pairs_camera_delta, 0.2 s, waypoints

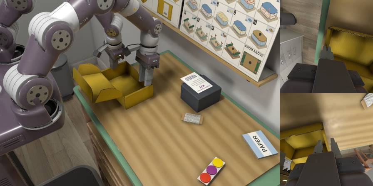R 21 -50 1102, -8 85 52, 52 48 -70, 30. L -118 -125 1241, -8 59 81, 54 70 -46, 2. Base. Camera 814, -6 -74 -67

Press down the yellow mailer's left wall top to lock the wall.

R: position x=+1 y=-1 z=+0 rotation rx=-0.1 ry=+0.1 rz=+0.0 | L: position x=-1 y=+8 z=+10 rotation rx=-0.4 ry=+0.0 rz=+0.0 grip=+3 | base forward=+0 left=+0 turn_left=+0.0
